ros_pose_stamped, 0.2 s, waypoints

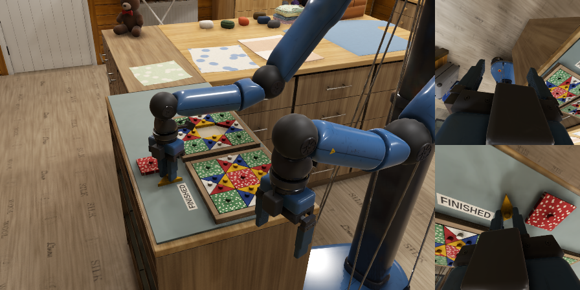R 608 -342 913, 0 0 -100, 29 -96 0, 23. L 632 118 1052, 0 0 -100, 0 -100 0, 94. Base. Camera 1080 471 1610, -53 -66 -54, -78 62 2
right_pose: {position: {x: 0.6084, y: -0.3424, z: 0.9135}, orientation: {x: -0.989, y: -0.146, z: -0.001, w: 0.000}}
right_gripper: {position: 0.0235}
left_pose: {position: {x: 0.6318, y: 0.1178, z: 1.0523}, orientation: {x: -1.000, y: 0.001, z: 0.000, w: 0.001}}
left_gripper: {position: 0.0940}
base: {forward: 0.0000, left: 0.0000, turn_left: 0.000}

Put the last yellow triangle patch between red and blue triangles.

right_pose: {position: {x: 0.6085, y: -0.3424, z: 0.9136}, orientation: {x: -0.989, y: -0.146, z: -0.002, w: 0.000}}
right_gripper: {position: 0.0005}
left_pose: {position: {x: 0.6318, y: 0.1177, z: 1.0524}, orientation: {x: -1.000, y: 0.001, z: 0.000, w: 0.000}}
